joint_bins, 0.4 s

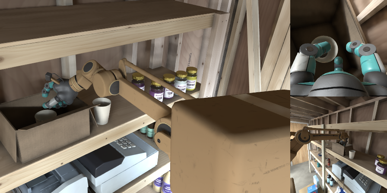R joints 5 41 90 46 60 28, 821 73 154, 54 58 -60, 72 -70 -3, 39, tips 0 -30 120, 26 15 119, -26 15 119. Torso joints 452. Camera -62 444 683, 62 -62 -47, -68 -73 7

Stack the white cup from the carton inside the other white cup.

128 142 123 117 139 141 75 128 128 128 128 128 128 128 128 128 128
